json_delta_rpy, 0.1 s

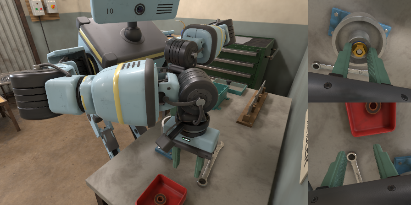R 591 -189 961, 1 0 -100, -96 -29 0, 45. L 445 -65 983, -1 0 -100, -27 96 0, 27. Base. Camera 769 -451 1323, -65 57 -50, 67 74 -1

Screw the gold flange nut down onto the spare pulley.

{"left": {"position": {"x": 0.5, "y": -0.2, "z": -0.1}, "rotation": {"roll": -0.2, "pitch": 0.3, "yaw": 9.7}}}
